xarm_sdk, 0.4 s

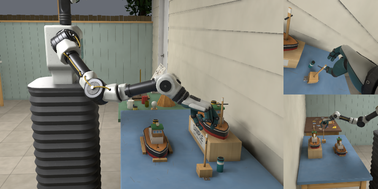R 601 -582 201, 28 -3 -96, 90 -35 27, 27, tips 15 26 124, 24 68 125, 6 68 125, -10 40 66, -21 39 59. Base. Camera 274 -1592 577, 8 97 -24, 100 -8 1
arm.set_servo_cartesian([600.5, -582.4, 201.2, 164.3, -3.7, 69.9])
arm.set_gripper_position(235)
arm.move_thumb(15.1, 26.3, 124.0)
arm.move_index(23.8, 67.8, 125.3)
arm.move_middle(6.4, 67.8, 125.3)
arm.move_ring(-9.7, 40.4, 65.7)
arm.move_little(-21.3, 38.6, 59.1)
base.move(0.0, 0.0, 0.0)

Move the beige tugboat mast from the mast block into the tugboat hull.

arm.set_servo_cartesian([600.6, -581.6, 190.8, 164.3, -3.7, 69.9])
arm.set_gripper_position(237)
arm.move_thumb(15.2, 26.1, 124.0)
arm.move_index(23.8, 68.1, 125.3)
arm.move_middle(6.4, 67.9, 125.6)
arm.move_ring(-9.8, 40.4, 65.0)
arm.move_little(-21.1, 38.6, 59.5)
base.move(-0.1, 0.0, 0.0)
